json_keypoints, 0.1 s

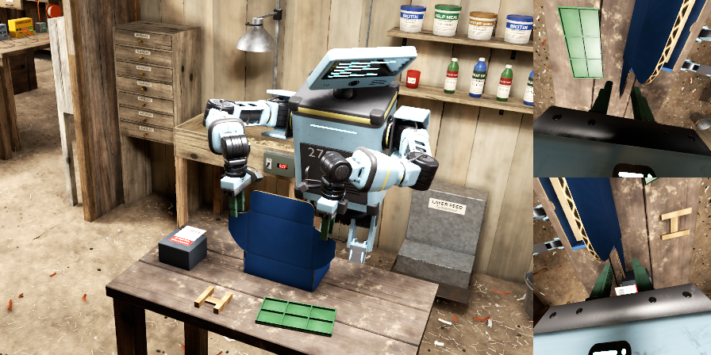R 589 -143 220, -1 5 -100, 100 1 -1, 35. L 589 148 221, -2 -5 -100, -100 0 2, 34. Base. Camera 1999 573 1032, -84 -37 -40, -42 91 4
{"right": {"points": [590.2, -149.8, 340.1, 561.5, -143.5, 220.6, 616.1, -143.2, 220.0]}, "left": {"points": [591.2, 153.7, 341.1, 562.3, 148.3, 221.7, 616.5, 148.3, 220.8]}, "base": [0.0, 0.0, 0.000]}

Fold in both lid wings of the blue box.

{"right": {"points": [589.9, -148.6, 321.1, 560.9, -142.3, 201.7, 615.4, -141.9, 200.9]}, "left": {"points": [591.6, 153.1, 322.1, 562.1, 147.3, 202.8, 616.3, 147.3, 201.7]}, "base": [0.1, 0.0, 0.000]}
